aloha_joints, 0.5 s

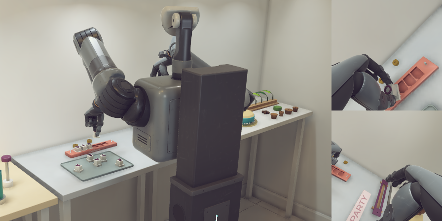R joints 33 62 -7 138 60 -105 54, 492 -229 321, 0 0 -100, 100 0 0, 96, tips 17 -13 122, 29 106 123, 6 107 125, -18 107 121. L joints 121 23 -140 98 76 -31 108, 628 21 95, -8 8 -99, -100 -4 7, 8, tips 16 -29 123, 25 -62 125, 6 -45 63, -14 -43 56. Torso joints 620. Base. Camera -1021 823 763, 78 -56 -29, -57 -82 4
[2.119, 0.404, -2.444, 1.705, 1.328, -0.544, 1.892, 0.08, 0.016, -0.029, 0.123, 0.025, -0.062, 0.125, 0.006, -0.045, 0.063, -0.014, -0.043, 0.056, 0.582, 1.082, -0.124, 2.408, 1.040, -1.835, 0.939, 1.00, 0.017, -0.013, 0.122, 0.029, 0.106, 0.123, 0.006, 0.107, 0.125, -0.018, 0.107, 0.121, 0.620, 0.000, 0.000, 0.000]

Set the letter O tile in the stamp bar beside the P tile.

[1.861, 0.310, -2.234, 1.410, 1.428, -0.953, 1.969, 0.00, 0.021, -0.048, 0.118, 0.024, -0.043, 0.117, 0.006, -0.045, 0.063, -0.013, -0.043, 0.056, 0.583, 1.081, -0.125, 2.409, 1.040, -1.836, 0.941, 1.00, 0.017, -0.013, 0.122, 0.029, 0.106, 0.124, 0.006, 0.107, 0.125, -0.018, 0.107, 0.121, 0.620, 0.000, 0.000, 0.000]
